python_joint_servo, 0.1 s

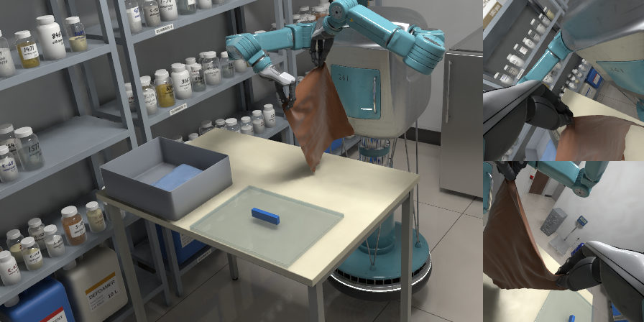R joints 101 25 -79 78 120 -75 -41, 501 -33 302, -7 6 -100, -7 100 6, 0, tips 12 43 124, 21 48 125, 2 49 125. L joints 106 25 -63 113 116 -73 -20, 322 -21 390, 11 -12 -99, 37 93 -7, 0, tips 13 -43 124, 22 -50 126, 4 -48 125. Torso joints 301. Base. Camera 1858 994 953, -66 -61 -44, -63 76 -12
right.servo_j([1.767, 0.445, -1.371, 1.360, 2.087, -1.301, -0.708])
right.gripper.move(0.000)
right.move_thumb(0.012, 0.043, 0.124)
right.move_index(0.021, 0.048, 0.125)
right.move_middle(0.002, 0.049, 0.125)
left.servo_j([1.848, 0.439, -1.102, 1.975, 2.020, -1.266, -0.342])
left.gripper.move(0.000)
left.move_thumb(0.013, -0.043, 0.124)
left.move_index(0.022, -0.050, 0.126)
left.move_middle(0.004, -0.048, 0.125)
torso.move(0.301)
base.move(0.000, 0.000, 0.000)

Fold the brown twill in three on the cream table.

right.servo_j([1.804, 0.455, -1.379, 1.403, 2.038, -1.256, -0.686])
right.move_thumb(0.018, 0.074, 0.109)
right.move_index(0.019, 0.028, 0.115)
right.move_middle(0.005, 0.040, 0.120)
left.servo_j([1.867, 0.455, -1.125, 2.019, 1.969, -1.239, -0.254])
left.move_thumb(0.019, -0.073, 0.110)
left.move_index(0.019, -0.029, 0.115)
left.move_middle(0.005, -0.039, 0.120)
torso.move(0.302)
